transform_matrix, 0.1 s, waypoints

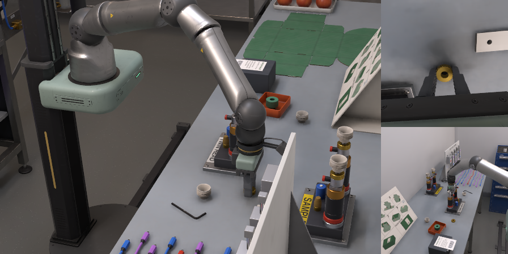R 626 -308 14, 0 0 -100, 0 -100 0, 28. Base. Camera 940 -1644 999, -29 82 -50, 95 31 -4
matrix: 1.000 -0.003 0.000 0.626 -0.003 -1.000 0.002 -0.308 0.000 -0.002 -1.000 0.014; gripper: 0.028
base: 0.000 0.000 0.000

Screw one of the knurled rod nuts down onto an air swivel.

matrix: 0.905 0.426 0.000 0.624 0.426 -0.905 0.002 -0.303 0.001 -0.002 -1.000 0.089; gripper: 0.018
